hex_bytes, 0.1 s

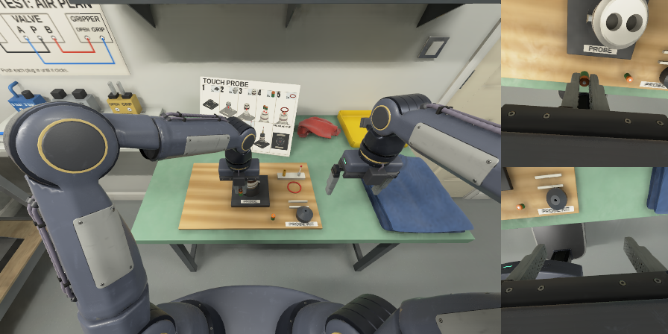R 261 440 307, 0 100 0, 100 0 0, 110. L -32 546 381, 0 100 0, 100 0 1, 13. Base. Head 0 49. Camera 683, 0 75 66, 100 0 0

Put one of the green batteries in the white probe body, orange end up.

8008008008008008000008AE82B71F800800800FFF800800800800800
